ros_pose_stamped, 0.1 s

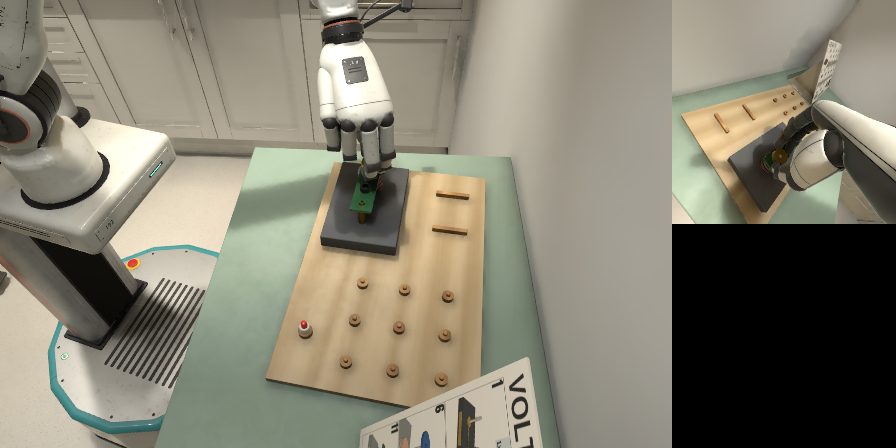R 653 143 111, 1 0 -100, 52 -86 0, 24, tips 21 45 176, 34 89 178, 9 90 178, -14 57 92, -30 56 83. Camera 829 -446 670, -25 59 -77, 94 33 -5
pose: {position: {x: 0.6527, y: 0.1432, z: 0.1109}, orientation: {x: -0.964, y: -0.268, z: -0.007, w: 0.000}}
gripper: {position: 0.0239}
thumb: {thumb_x: 0.0206, thumb_y: 0.0446, thumb_z: 0.1761}
index: {index_x: 0.0336, index_y: 0.0894, index_z: 0.1780}
middle: {middle_x: 0.0089, middle_y: 0.0902, middle_z: 0.1776}
ring: {ring_x: -0.0143, ring_y: 0.0571, ring_z: 0.0918}
little: {little_x: -0.0304, little_y: 0.0558, little_z: 0.0827}

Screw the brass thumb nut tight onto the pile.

pose: {position: {x: 0.6533, y: 0.1434, z: 0.1097}, orientation: {x: -0.998, y: -0.061, z: -0.006, w: -0.002}}
gripper: {position: 0.0082}
thumb: {thumb_x: 0.0219, thumb_y: 0.0534, thumb_z: 0.1743}
index: {index_x: 0.0329, index_y: 0.0849, index_z: 0.1768}
middle: {middle_x: 0.0089, middle_y: 0.0848, middle_z: 0.1768}
ring: {ring_x: -0.0143, ring_y: 0.0571, ring_z: 0.0878}
little: {little_x: -0.0294, little_y: 0.0568, little_z: 0.0787}
